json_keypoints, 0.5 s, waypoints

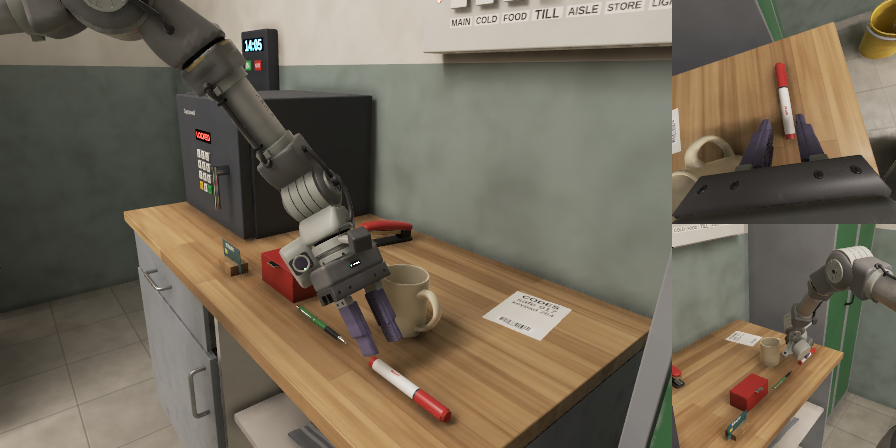R 697 110 52, 48 -32 -81, -70 -70 -13, 33. Camera 712 -421 398, -14 94 -32, 99 15 1
{"arm": {"points": [639.3, 148.4, 150.1, 715.8, 128.2, 56.0, 678.5, 90.8, 48.9]}}

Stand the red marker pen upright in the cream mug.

{"arm": {"points": [644.7, 140.8, 121.4, 721.4, 120.8, 27.4, 684.1, 83.3, 20.1]}}
